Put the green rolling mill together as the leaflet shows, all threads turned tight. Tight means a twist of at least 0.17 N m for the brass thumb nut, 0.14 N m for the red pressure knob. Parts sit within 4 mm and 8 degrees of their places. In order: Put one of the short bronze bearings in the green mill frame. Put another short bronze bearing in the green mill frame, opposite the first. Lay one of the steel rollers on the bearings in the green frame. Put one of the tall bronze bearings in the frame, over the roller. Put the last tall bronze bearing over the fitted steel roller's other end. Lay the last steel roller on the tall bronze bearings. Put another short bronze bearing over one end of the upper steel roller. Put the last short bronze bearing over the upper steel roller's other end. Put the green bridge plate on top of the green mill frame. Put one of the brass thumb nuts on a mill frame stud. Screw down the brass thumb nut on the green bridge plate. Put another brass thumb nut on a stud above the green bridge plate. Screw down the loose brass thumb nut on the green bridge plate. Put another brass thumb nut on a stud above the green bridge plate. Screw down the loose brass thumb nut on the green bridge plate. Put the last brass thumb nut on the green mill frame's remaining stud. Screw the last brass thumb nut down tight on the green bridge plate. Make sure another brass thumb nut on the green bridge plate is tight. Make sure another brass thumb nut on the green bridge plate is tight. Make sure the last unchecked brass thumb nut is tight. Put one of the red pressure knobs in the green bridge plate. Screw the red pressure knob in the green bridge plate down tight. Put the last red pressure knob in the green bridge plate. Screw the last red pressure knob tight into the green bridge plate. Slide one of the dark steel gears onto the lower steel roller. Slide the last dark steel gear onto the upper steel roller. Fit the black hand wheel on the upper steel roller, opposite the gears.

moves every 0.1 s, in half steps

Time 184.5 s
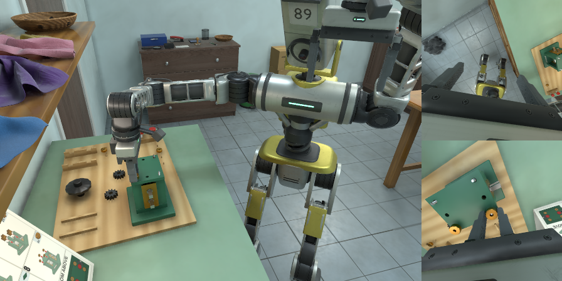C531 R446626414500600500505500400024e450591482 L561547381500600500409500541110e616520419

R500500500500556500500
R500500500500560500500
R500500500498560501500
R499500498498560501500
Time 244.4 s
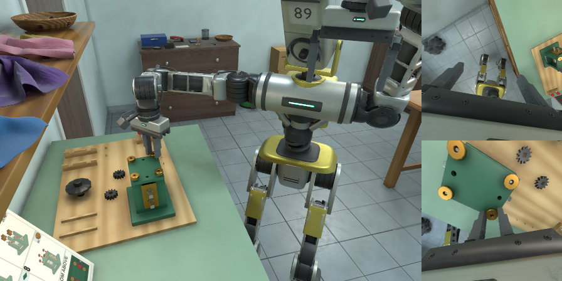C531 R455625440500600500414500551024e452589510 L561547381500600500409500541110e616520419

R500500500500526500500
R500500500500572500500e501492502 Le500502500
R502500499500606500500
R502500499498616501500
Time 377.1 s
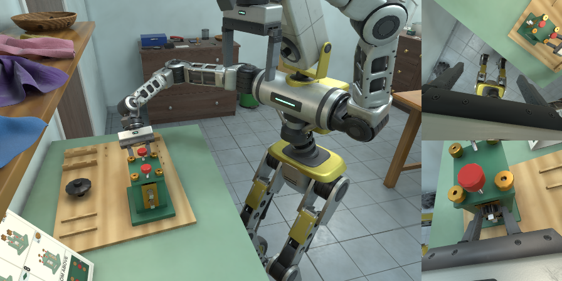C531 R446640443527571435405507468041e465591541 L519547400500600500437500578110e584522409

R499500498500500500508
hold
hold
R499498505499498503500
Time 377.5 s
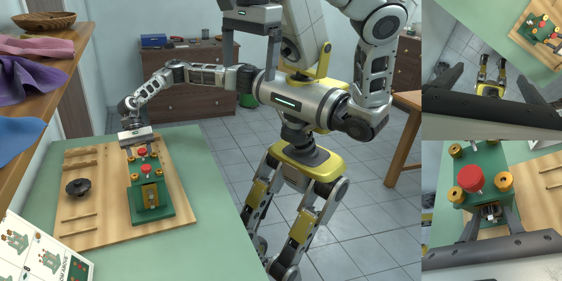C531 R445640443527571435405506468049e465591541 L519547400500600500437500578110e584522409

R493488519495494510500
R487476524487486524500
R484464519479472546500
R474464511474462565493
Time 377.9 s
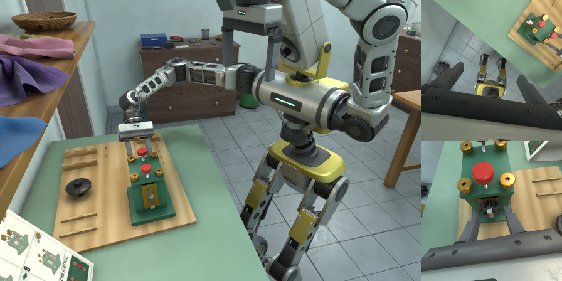C531 R443635447521570431411484457049e467591547 L519547400500600500437500578110e584522409

R453484503472458578500
R437506501474456584500
R432516499477456589500
R432520499481458591500
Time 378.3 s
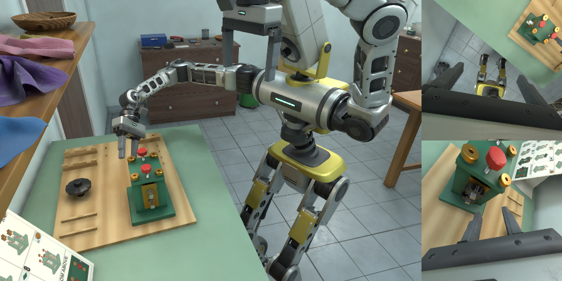C531 R430634447503562422457430443042e469594550 L519547400500600500437500578110e584522409

R433522501486462595500
R433522501491464597500
R436522502497468595500
R437522501501472593500
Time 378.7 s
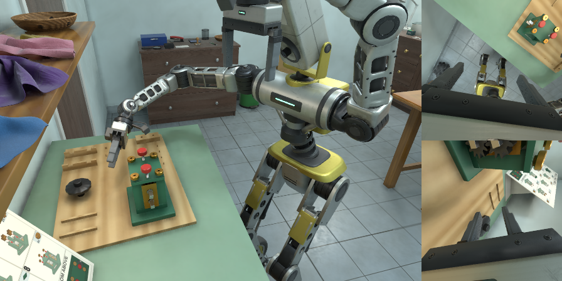C531 R416639447483551416530421446042e469600549 L519547400500600500437500578110e584522409

R439522500505474593500
R441522499507478592500
R440522497511482592500
R440522494516484591500
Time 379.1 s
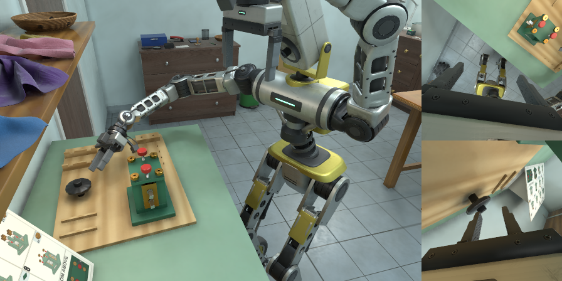C531 R402644447466538414581465453042e470610545 L519547400500600500437500578110e584522409

R454518486514490569500
R471514480510496539500
R485506483504498518500
hold
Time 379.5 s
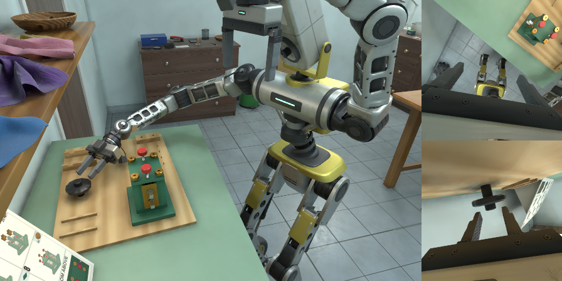C531 R395647444458531415590499456042e470618539 L519547400500600500437500578110e584522409

hold
hold
hold
hold
R492504484
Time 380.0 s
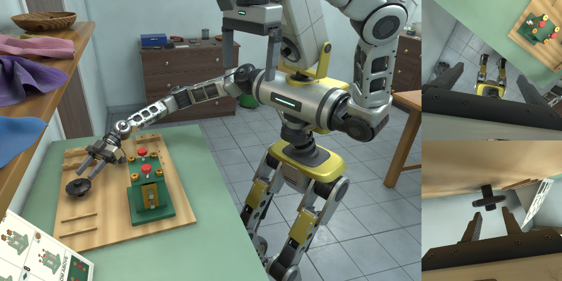C531 R395647444458531415590500456042e470618539 L519547400500600500437500578110e584522409

R484510470
R481514465501502502500
R483510468
R491506482
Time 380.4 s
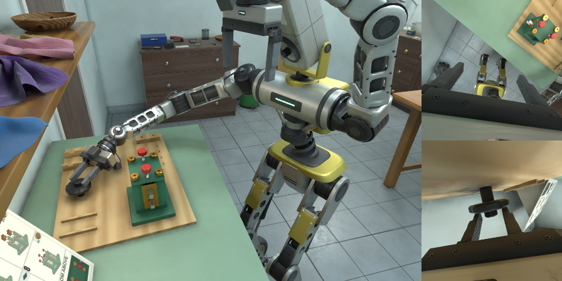C531 R391649437457531415590500455042e469621530 L519547400500600500437500578110e584522409

R497504495500500500460
R498502501500500500460
R501504502500500500475
hold
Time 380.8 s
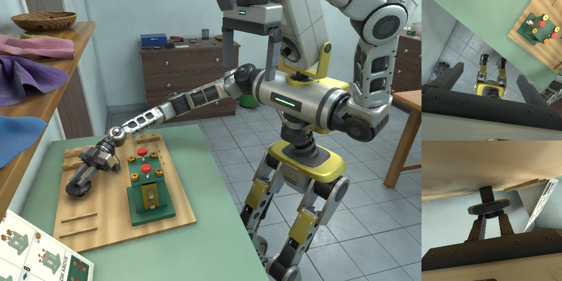C531 R391649436457530415589501455025e469621529 L519547400500600500437500578110e584522409

R500500500
R500480500
R500458500
R505448497505502504500
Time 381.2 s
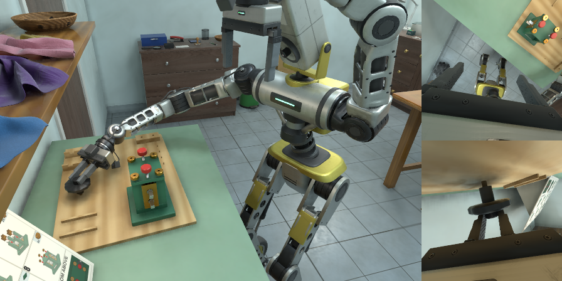C531 R391645436457531415589500455025e468618530 L519547400500600500437500578110e584522409

R513452494511504510500
R516454492512506512500e485434521
R517456494512506512500e490440518
R521462492511504510500e493446511
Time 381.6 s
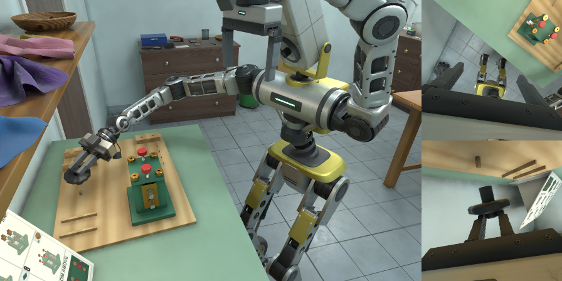C531 R394635435451534420587512452025e465605535 L519547400500600500437500578110e584522409

R523470491509502506500e494458506
R523474488509504506500e499482505
R523476488510504508500
R520474490510504508500
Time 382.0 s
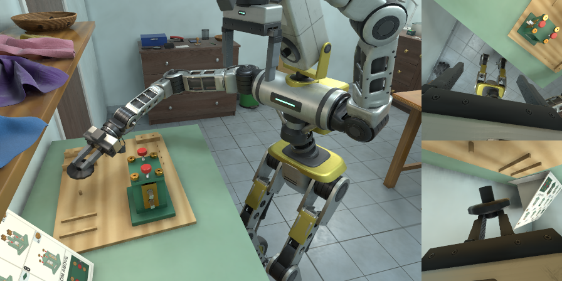C531 R399629432447537423585521452025e464600536 L519547400500600500437500578110e584522409

R521474492510504508500
R531468486511504510500
R554450474521508515500
R575434466531510521500
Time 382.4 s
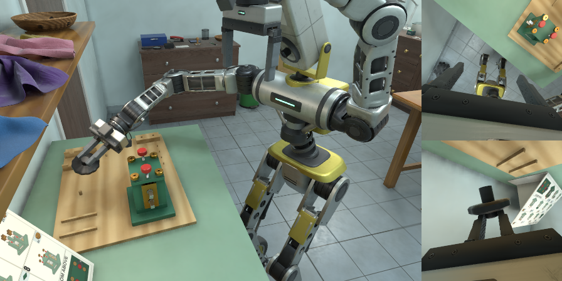C531 R405623430442540429582530451025e464599535 L519547400500600500437500578110e584522409

R587432461535510523500
R592440458537510522500
R597450455539508521500e487458410
R601460455539508518500e496452393
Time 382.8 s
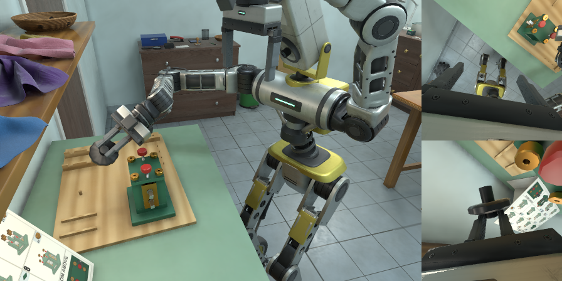C531 R427608420429546447569559459025e461592520 L519547400500600500437500578110e584522409

R605474453541508517500e505454382
R609490452542508514500 Le500502500
R609506452541508513500e533452370
R609518452542506512500e552434370
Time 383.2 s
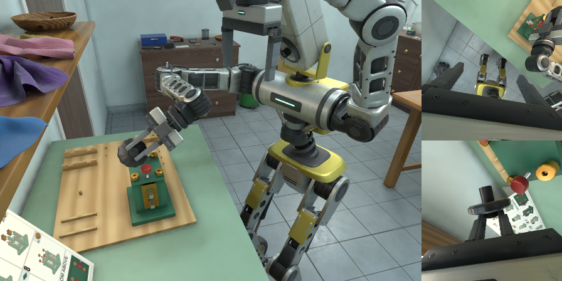C531 R447604411421550464560575473025e464582493 L519547400500600500437500578110e584522409

R606530454544506511500e571426375
R602538456543506509500e590430379
R601544457541506506500e608444385
R594546462540506504500e612468399
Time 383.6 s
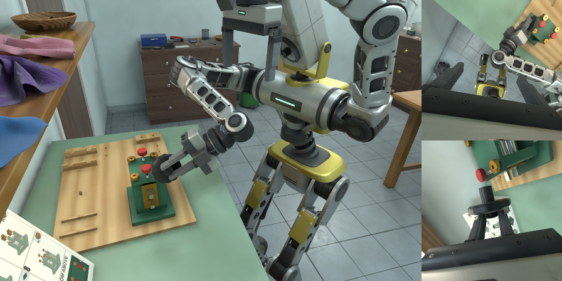C531 R473613400416552488553585499025e484568466 L519547400500600500437500578110e584522409

R570550473534506503500e587508424
R541550491526504501500
R511536514519502500500
R495518526512500500500
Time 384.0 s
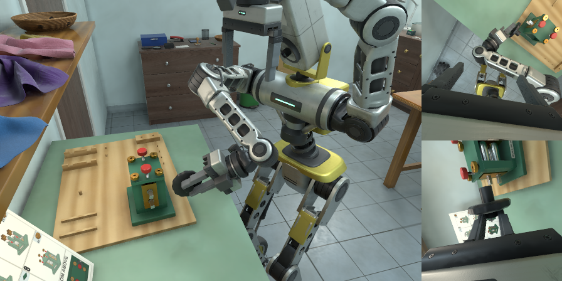C531 R483623398415552503552584516025e496571455 L519547400500600500437500578110e584522409

R494506518
R499502505
hold
hold
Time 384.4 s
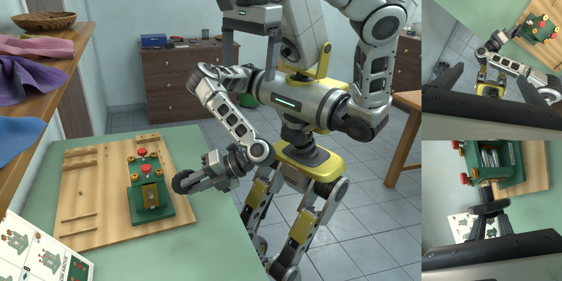C531 R483624400415552504552584518025e495570456 L519547400500600500437500578110e584522409

R482510494
R465524489
R450534484
R444538480499500503500
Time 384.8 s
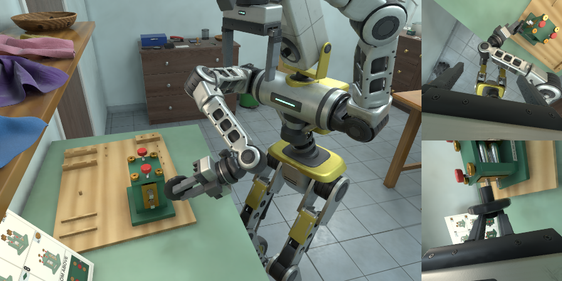C531 R476629398415552504552584517025e493574456 L519547400500600500437500578110e584522409

R441540480
R442540482
R451532485498498501500
R462524488
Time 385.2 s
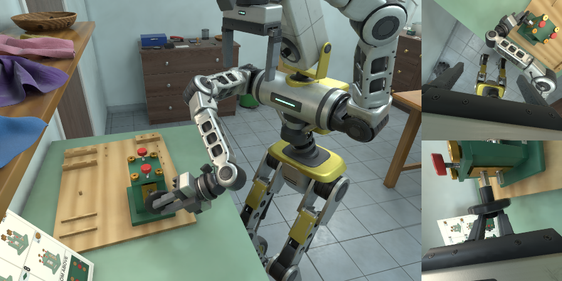C531 R463637394414551503551584517025e492580455 L519547400500600500437500578110e584522409

R480512494
hold
hold
hold
R501500502
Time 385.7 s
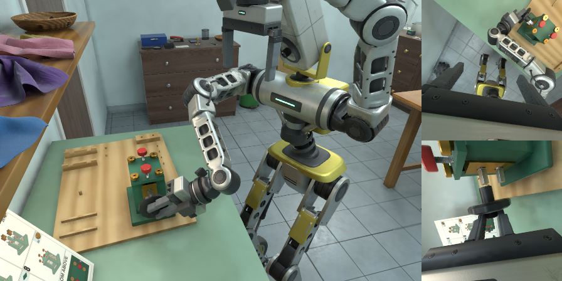C531 R461639393414551503550585517025e492582455 L519547400500600500437500578110e584522409

R502500503
R501500506501500502500
R499500510
R497500511
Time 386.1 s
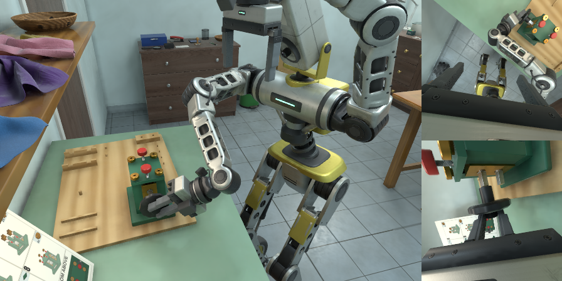C531 R461639394414550503550585517025e491581456 L519547400500600500437500578110e584522409

R496500509
R500500500
hold
hold
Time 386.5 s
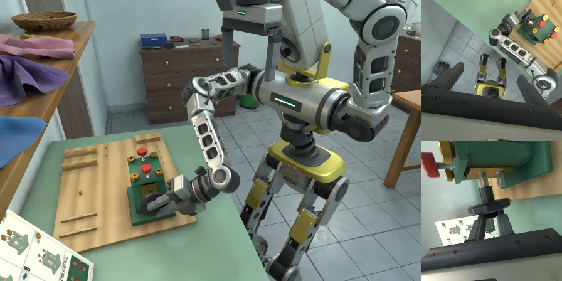C531 R461639395414550503550585517025e491581456 L519547400500600500437500578110e584522409

hold
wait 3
R499500503
R498500508
R496498509
